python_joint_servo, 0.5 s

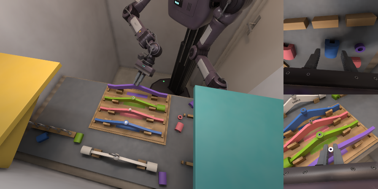R joints 51 12 -80 93 -22 -71 -85, 536 114 1005, 73 16 -67, 21 -98 -1, 11. L joints 5 -11 55 107 0 -79 154, 377 525 909, 34 21 -92, -53 85 0, 52. Torso joints 851. Base. Camera 778 502 1595, -32 -44 -84, -81 59 -1
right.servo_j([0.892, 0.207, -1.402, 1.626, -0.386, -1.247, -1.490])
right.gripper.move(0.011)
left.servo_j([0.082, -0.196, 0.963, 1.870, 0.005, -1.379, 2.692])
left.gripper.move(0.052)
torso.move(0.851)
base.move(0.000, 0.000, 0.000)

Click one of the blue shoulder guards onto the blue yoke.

right.servo_j([0.923, 0.205, -1.506, 1.574, -0.310, -1.196, -1.465])
right.gripper.move(0.000)
left.servo_j([0.085, -0.193, 0.968, 1.810, 0.007, -1.316, 2.677])
left.gripper.move(0.012)
